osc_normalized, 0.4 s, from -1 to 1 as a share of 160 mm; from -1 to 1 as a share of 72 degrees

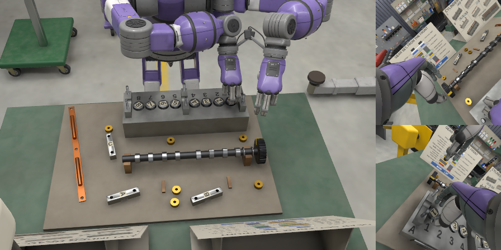R 386 180 121, 0 0 -100, 100 0 0, 38, tips 15 20 124, 24 74 125, 6 74 125, -10 40 65. L 522 234 216, 0 0 -100, -97 25 0, 46, tips 15 -16 124, 24 -77 125, 6 -77 125, -10 -40 66. Base. Camera 1260 -48 1001, -65 6 -76, 8 100 1

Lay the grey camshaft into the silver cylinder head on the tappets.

[0.095, -0.275, 0.326, 0.001, -0.001, 0.020, 0.20, 0.000, 0.000, 0.000, 0.000, 0.000, 0.000, 0.000, 0.000, 0.000, 0.000, 0.000, 0.000, 0.000, 0.000, 0.000, 0.000, 0.000, 0.000, 0.04, 0.000, 0.000, 0.000, 0.000, 0.000, 0.000, 0.000, 0.000, 0.000, 0.000, 0.000, 0.000, 0.000, 0.000, 0.000]
